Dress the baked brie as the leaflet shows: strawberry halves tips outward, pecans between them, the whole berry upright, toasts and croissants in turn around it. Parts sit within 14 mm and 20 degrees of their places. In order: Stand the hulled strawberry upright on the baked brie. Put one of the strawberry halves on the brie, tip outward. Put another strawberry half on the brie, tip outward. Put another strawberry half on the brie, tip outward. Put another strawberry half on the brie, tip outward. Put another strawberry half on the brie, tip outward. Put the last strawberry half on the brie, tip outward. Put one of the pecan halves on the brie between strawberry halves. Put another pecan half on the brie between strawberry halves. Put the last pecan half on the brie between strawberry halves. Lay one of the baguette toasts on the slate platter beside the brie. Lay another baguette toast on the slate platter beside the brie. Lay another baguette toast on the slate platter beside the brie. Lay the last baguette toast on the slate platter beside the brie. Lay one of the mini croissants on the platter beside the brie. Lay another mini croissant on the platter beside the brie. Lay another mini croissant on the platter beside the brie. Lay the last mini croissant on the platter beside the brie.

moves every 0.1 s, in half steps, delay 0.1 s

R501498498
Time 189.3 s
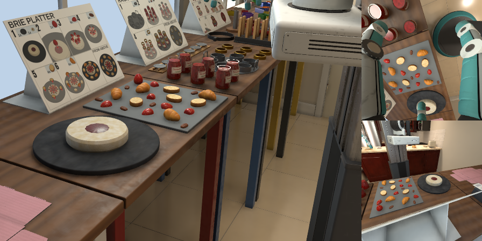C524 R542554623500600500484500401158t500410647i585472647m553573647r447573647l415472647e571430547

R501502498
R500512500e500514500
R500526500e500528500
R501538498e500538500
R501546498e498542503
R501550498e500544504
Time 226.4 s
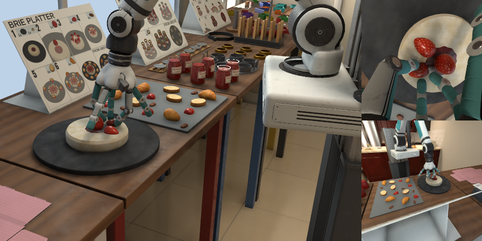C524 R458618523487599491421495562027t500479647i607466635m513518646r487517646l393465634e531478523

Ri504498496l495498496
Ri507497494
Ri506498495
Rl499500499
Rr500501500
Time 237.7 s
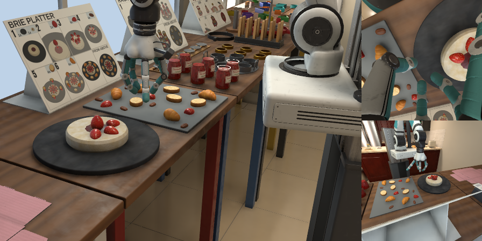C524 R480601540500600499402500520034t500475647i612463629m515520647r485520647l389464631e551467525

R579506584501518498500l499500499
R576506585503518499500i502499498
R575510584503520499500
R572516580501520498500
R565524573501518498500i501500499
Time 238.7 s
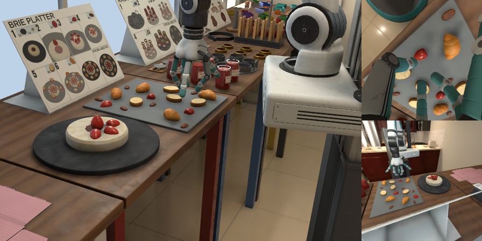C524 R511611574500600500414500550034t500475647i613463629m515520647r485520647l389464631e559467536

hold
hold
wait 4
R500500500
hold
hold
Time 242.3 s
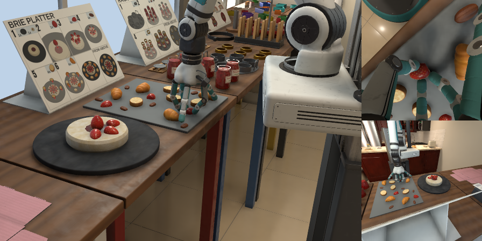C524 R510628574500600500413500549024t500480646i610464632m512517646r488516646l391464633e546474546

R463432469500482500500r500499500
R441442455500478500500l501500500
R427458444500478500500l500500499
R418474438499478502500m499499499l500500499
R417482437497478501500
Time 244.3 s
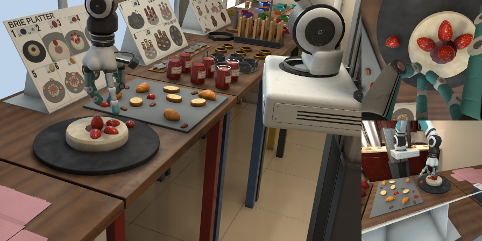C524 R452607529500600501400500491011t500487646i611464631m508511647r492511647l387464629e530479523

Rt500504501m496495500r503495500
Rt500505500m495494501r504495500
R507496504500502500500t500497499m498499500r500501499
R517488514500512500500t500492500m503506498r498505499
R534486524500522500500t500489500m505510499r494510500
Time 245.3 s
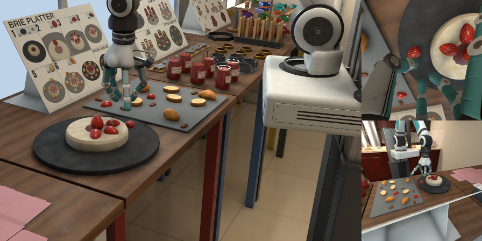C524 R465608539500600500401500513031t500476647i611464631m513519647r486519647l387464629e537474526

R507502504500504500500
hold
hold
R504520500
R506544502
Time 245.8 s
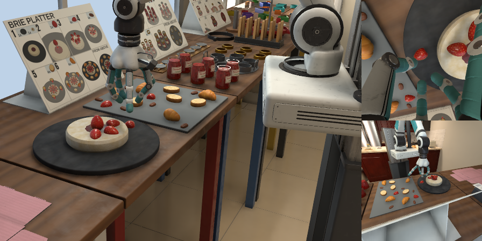C524 R468610540500600500402500519034t500475647i611464631m515520647r485520647l387464629e538474527

R505560503498502499500
R505560503
R505552503
R504540500
R505524503
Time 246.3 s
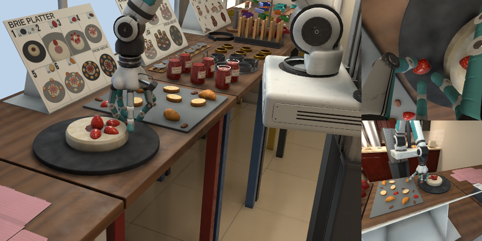C524 R468625541501600500402501520034t500475647i611464631m515520647r485521647l387464629e529480529

R505512503
R505506503
R503504502
hold
Rt500502500m500499500r501498500
R503502499t500505500m498496500r503496500
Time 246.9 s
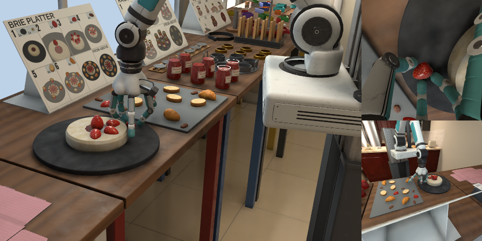C524 R469628541500600500402500520034t500475647i611464631m514520646r486520647l387464629e527482530

Rt500505500
R504502500500500500500t500505500m497496500r503496500
Rt500505500m497496500r503496500
Rt500501500m500501500r503496500
Rt500502499m499499499r501499499
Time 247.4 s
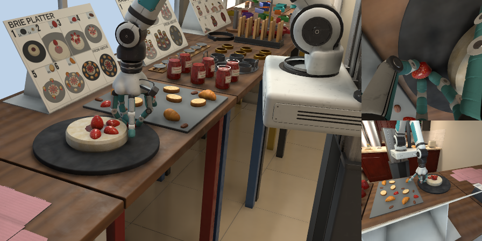C524 R469628541500600500402500520024t500480647i611464631m512517647r489516647l387464629e527482530

Rt500503498i500500499m499498498r501498498l501500501
Ri499500501m499498499r500499499l502500502
hold
Rl503501503
Rl504501503
Rl504502503
R502498501i499500501
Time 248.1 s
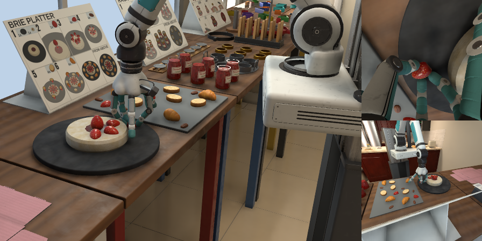C524 R469628541500600500402500520024t500480647i610464632m512517646r489516646l391464632e527482530

R502484501
R500466500500498500500
R491444492500492500500
R476432482500486500500t500502499r501498499l500500501
R456436469500482500500
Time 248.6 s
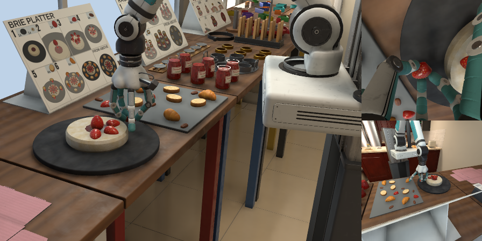C524 R468621541500600500402500517023t500481646i609464632m512517646r489516647l393466634e530479528

R440450459500482500500
R437466457500482500500t500499501i504499497m500500501r500500501l495498495
R462482473t500503501m498497501r502497501
hold
R503498502t500505500m497496500r503496500
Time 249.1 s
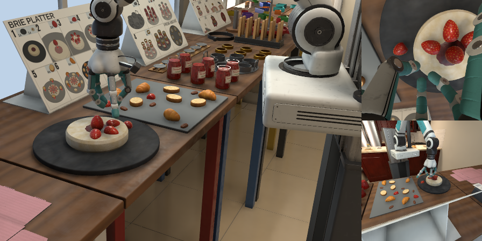C524 R455610531500600501400500503020t500483646i611464631m511515647r489514647l390464631e530479524

Rt500505500m496495499r504495499
Rt500505500m496495500r504495500
Rt500505500m497495500r504495500
Rt500505500m497495500r504495500
R506498502500498500500t500497500m500501499r499502499
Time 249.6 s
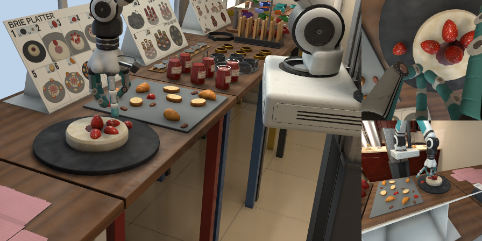C524 R455610531500600500400500503005t500490647i611464631m507509648r493508648l388463629e530479524

R521496501500490500500t500492500m502505499r496506499
R533494500499484502500t500488500m505509500r493512501
R538494500499482502500t500488500m506510500r493511500
R537494502500482500500t500488500m507510500r493510500
R532496502500482500500t500489500m507510500r494509499
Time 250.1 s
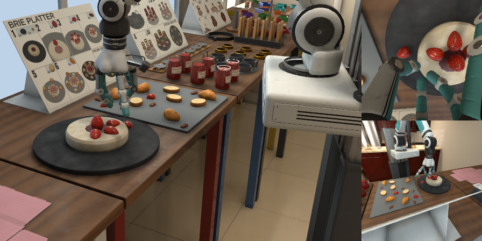C524 R460609531500600500400500493022t500481647i611464631m511515647r489516648l388463629e534476524

R532498502500482500500t500489500m507510500r493510500
R532496502500484500500t500489500m507510500r493510500
R531498501500484500500t500489500m507510500r493510500
R529498499500486500500t500489500m507510500r493510500
R528500501498486499500t500489500m507510500r493510500
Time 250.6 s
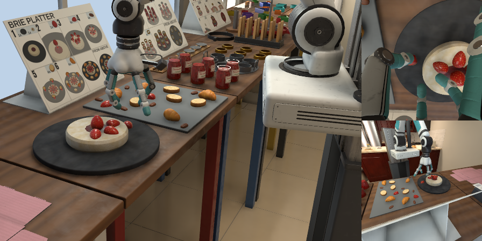C524 R468609531499600500403499477056t500463647i611464631m521529647r479529647l388463629e539473523

R528500501498486499500t500488500m507510500r493510500
R525502502500488500500
R523502501500490500500m503505500
R521504501501490498500r498502500
R519504500500490500500
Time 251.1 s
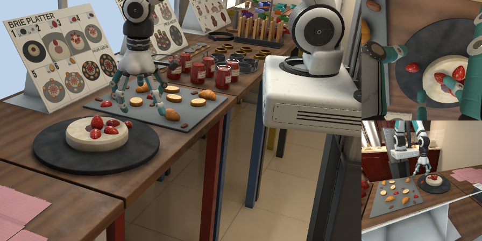C524 R475609531500600500406500466086t500449647i611464631m530541647r470541647l388463629e543471523

R519506500500490500500
R518506502500492500500
R513506501500494500500
R511506502500496500500
R509506501
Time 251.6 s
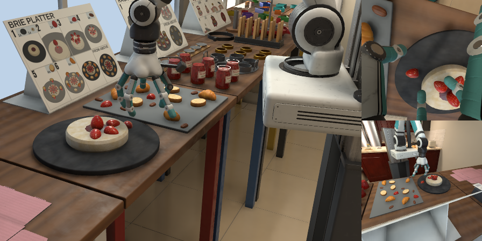C524 R479611531500600500409500458087t500448647i611464631m530542647r469542647l388463629e544470523

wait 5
R503498502
hold
hold
R503522502500498500500
R502544504500496500500
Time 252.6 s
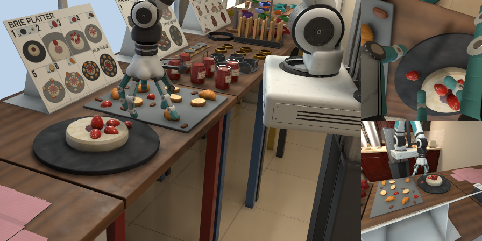C524 R480612531500600500409500458087t500448647i611464631m530542647r469542647l388463629e544471523

R501552503
R502546501
R504536500
R503526502
R502518501
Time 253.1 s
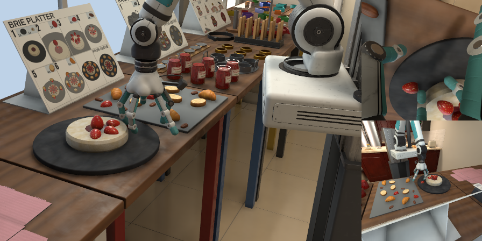C524 R480624531501600500410501456087t500448647i611464631m530542647r469542647l388463629e534476525

R502512501
R501506506
R502500511
R501498513
R502498516
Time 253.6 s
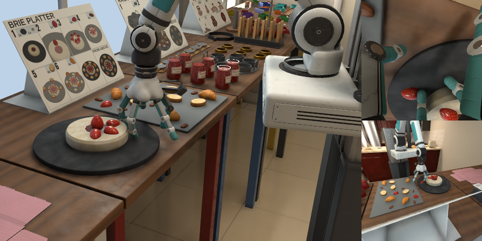C524 R480628532500600500410500456087t500448647i611464631m530542647r469542647l388463629e532477525

R501498517
R501498517
R500498514
R500498514
R500498514
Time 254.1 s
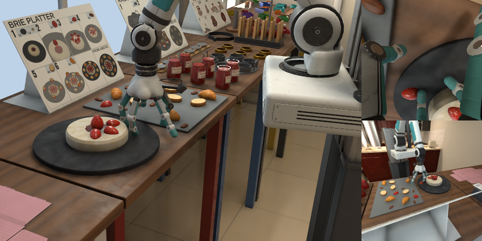C524 R480627536500600500410500456087t500448647i611464631m530542647r469542647l388463629e532478527

R500498514
hold
R502494504
R503486499
R504476498
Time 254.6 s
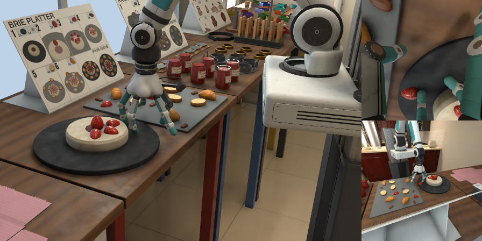C524 R479627539500600500410500456087t500448647i611464631m530542647r469542647l388463629e532478528

R504466498
R501458498t500502500m499498500r501499500
R499460502t500505500m497495500r503496500
R497468505500502500500t500509500m495493500r505493500
R493474507500504500500t500511500m494491500r507491500
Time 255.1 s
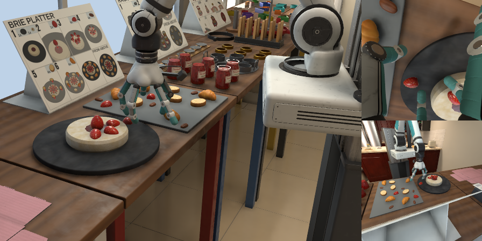C524 R479618538500600500410500456084t500450647i611464631m529540647r470541647l388463629e538474527

R487476509500506500500t500511500m493491500r507490500
R486480510500508500500t500511500m493490500r507490500
R485482512500510500500t500511500m493490500r507490500
R481484514500512500500t500511500m493490500r507490500
R479486515499512502500t500508500
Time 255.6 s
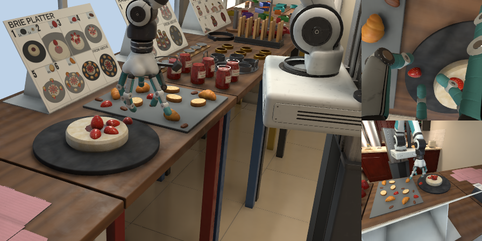C524 R476613540500600500408500462051t500467647i611464631m520527647r480527647l388463629e540472527

R479488515499512502500t500503499i500500499m498498499r502498499l501500502
R481490514500512500500t500501500i502500498m499498500r501499500l499500500
R481492514500512500500t500503500m498497500r502497500
R482494513500510500500t500502499i502499498m499498499r501498499l502501502
R484494511500508500500t500501500i503499497m499499500r501499500l501500501
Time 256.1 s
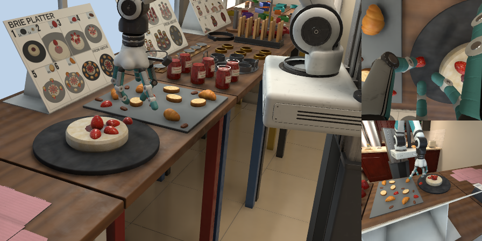C524 R470610544500600500404500472036t500475647i610465632m515521647r485521647l386463629e538474528

R487496509500508500500t500501500m499499500r501499500
R491496506t500502500i502499498m499499500r501499500l499500499
R497498505t500501500i503499497r501499500l499500498
R501498503500502500500t500501499m499498499r501498499l499500499
Ri501500499l501500501
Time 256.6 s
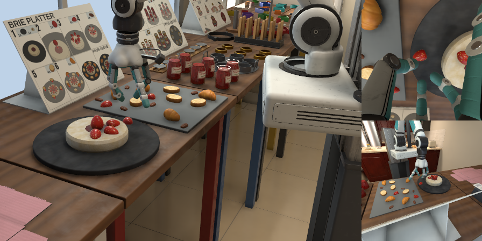C524 R466609546500600500403500478030t500477646i610464632m514519646r486519647l389464631e537475529

Rt500501500i503499497m500499500r501499500l499500500
Ri501500499l502501502
R502502501i503499498l503501502
R501520503500494500500t500499500i503499497m500501500l502500501
R499542502500488500500t500498500m501502500r499502500l498499498
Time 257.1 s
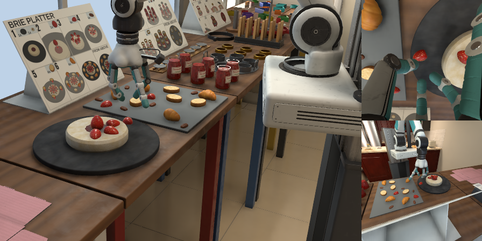C524 R466610546500600500402500479028t500478646i609465633m513518646r487518646l391465633e536475529

R500558500500488500500t500497500m501503500r498502500l494498495
R502560501501488503500r498502500
R503552502l496499496
R502540501l498499498
R502528501500500500500
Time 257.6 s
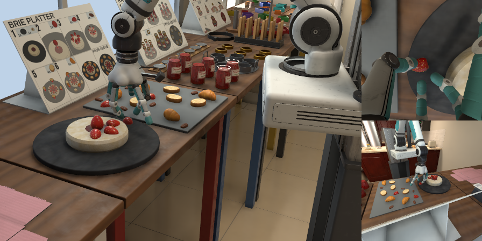C524 R466624546500600500405500469033t500475646i612464630m514520646r485520646l388464630e528481531

R503516499
R502506501
hold
Rm500499501r501500501
Rt500504501m498497501r503497501
hold
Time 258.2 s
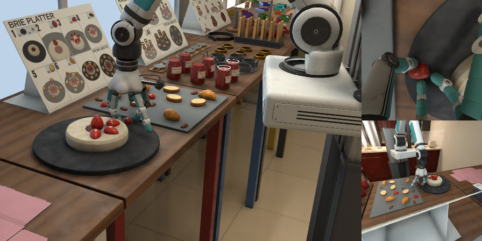C524 R466628546500600500405500469033t500475646i612464630m514520646r485519646l387463629e525484532

Rt500504500m497496500r504496500
Rt500506500m496495500r504495500
Rm496495500r504495500
Rt500501499m498498499r501498499
Rt500501498i498501502r502498498l502501501
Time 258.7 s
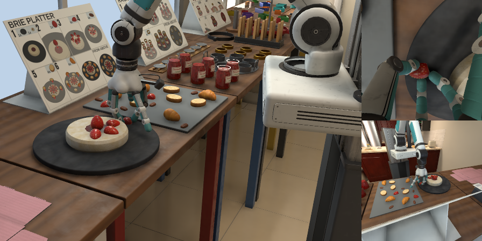C524 R465627546499600500405500469024t500480648i612464630m512516648r489516648l387463629e525483532

Ri497501503l502501502
Rt500502499i496501504l503501502
Rr501499499l504501503
Ri499500501l504501503
hold
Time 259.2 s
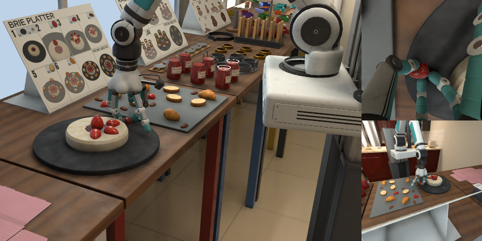C524 R465628546500600500405500469024t500480647i609465633m512516647r489515647l392465633e525483532

R504500500
R504486500
R503466499498498499500
R494440491496498500500
R481426481491496499500
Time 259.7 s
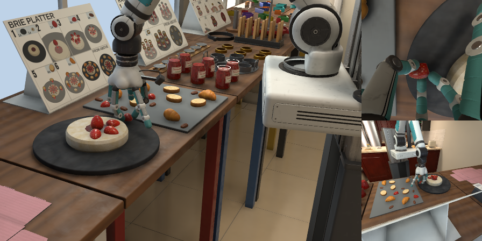C524 R466623546500600499405500469024t500480647i609465633m512516647r489516647l393465634e527482532

R463432462488496500500
R451446447488494500500
R447462442490494501500
R447474445490496501500
R459486457488496500500
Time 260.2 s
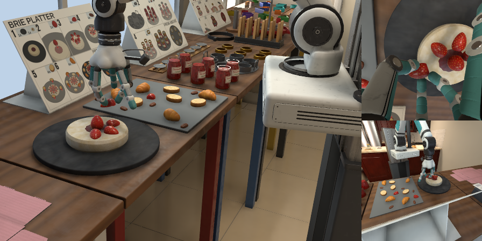C524 R454609533500600490406497465024t500480647i609464633m512516647r489516647l393465634e530479527

R472494470488496500500t500502499m500499499r500498499
R487498487
R497498498497498501500
hold
hold
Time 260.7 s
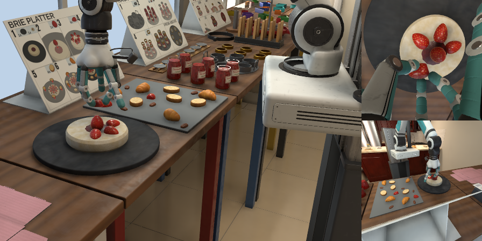C524 R448608527501599484407495462024t500480647i609464633m512516646r488515647l393465634e526482526

R504520500
R504542500
R504546500
R502534501
R502522501
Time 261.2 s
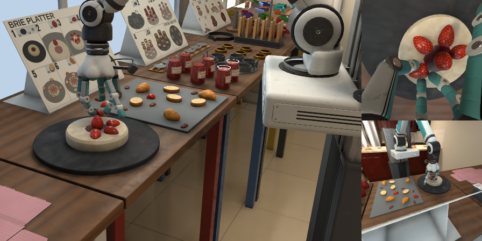C524 R449616527502599484407496462024t500480647i609464633m512516646r488515647l393465634e523485527

R502512501m500499500
Rt500501500m500499500r500499500
R503500502t500499500m500501500r500501500
Rr499501500
Rt500499500m501501500
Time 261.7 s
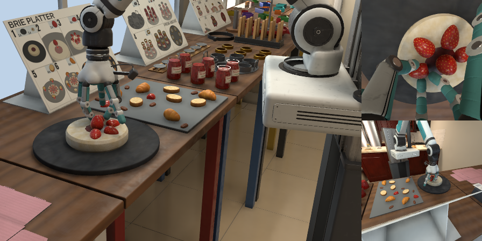C524 R449618527502599484407495462025t500479647i609464633m512516646r488516647l393465634e521486527

Rt500498500m502502500r498502500l499500499
Ri502499498r498503500l497499498
Rt500498500i503499497r499502500l496499497
Ri503499497l496499497
Ri503499497
Ri504499496l498499498
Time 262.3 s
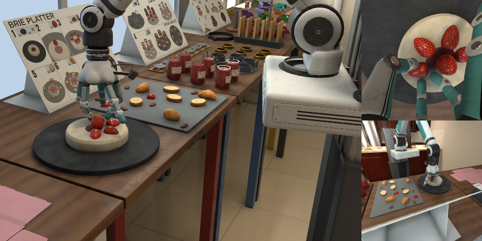C524 R449618527501599484407495463030t500477647i610464632m514518646r486519647l388464630e521486527

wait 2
R502478501
R503458507502502501500i503499497
R516446531503506499500
R528448561503508499500t500499500i504499496m501502500r499502500
R536462585504508500500t500498500
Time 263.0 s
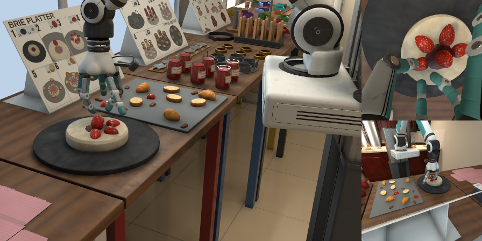C524 R450611530501599485407496464030t500477647i610464632m514518646r486519647l387463629e526482527

R541482595506508499500
R542496601506508499500t500499500
R542500601506508499500
R543502599506510499500
R543502599506510499500
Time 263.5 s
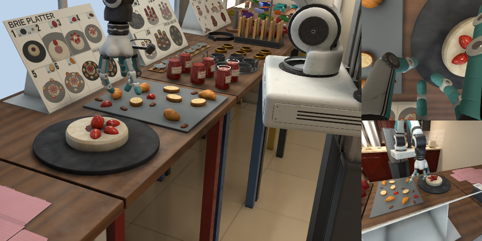C524 R460606555500599489404497471034t500475647i611464631m515520646r485520647l387463629e533478536

R543502599507508500500
R543502599507508500500
R542504598506508499500
R542504598506510499500
R539506594507510500500
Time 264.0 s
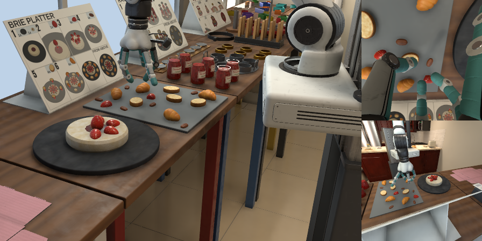C524 R471608582500600494402499479034t500475647i611464631m515520646r485520647l387463629e537479546

R538508586507508500500
R530512564507508500500
R520516543507508500500
R510510521
R506502506503502499500
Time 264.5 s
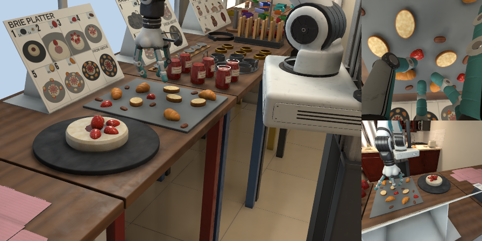C524 R479611602500600499401500487034t500475647i611464631m515520646r485520647l387463629e539481554

hold
hold
hold
hold
R501498498
R499498497
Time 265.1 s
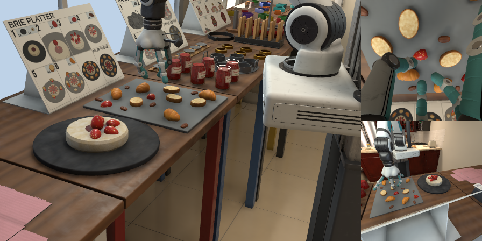C524 R479611603500600500401500488034t500475647i611464631m515520646r485520647l387463629e539482554

hold
hold
hold
R503520499
R503542499
R503558499500498500500
